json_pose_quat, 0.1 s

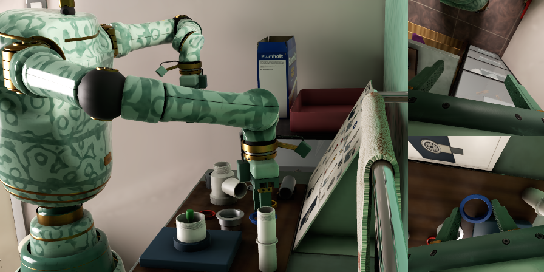R 582 -346 69, 1 -1 -100, 24 -97 1, 56. L 364 192 153, 0 0 -100, 0 100 0, 110. Base. Camera 634 -1375 514, -15 95 -26, 99 14 -6
{"right": {"position": [0.582, -0.346, 0.069], "rotation": [0.004, 0.993, 0.120, 0.002], "gripper": 0.056}, "left": {"position": [0.364, 0.192, 0.153], "rotation": [0.000, 0.000, 1.000, -0.001], "gripper": 0.110}, "base": [0.000, 0.000, 0.000]}

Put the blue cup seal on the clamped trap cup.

{"right": {"position": [0.552, -0.359, 0.104], "rotation": [0.004, 0.987, 0.164, 0.000], "gripper": 0.051}, "left": {"position": [0.364, 0.191, 0.153], "rotation": [0.000, 0.000, 1.000, 0.000]}}
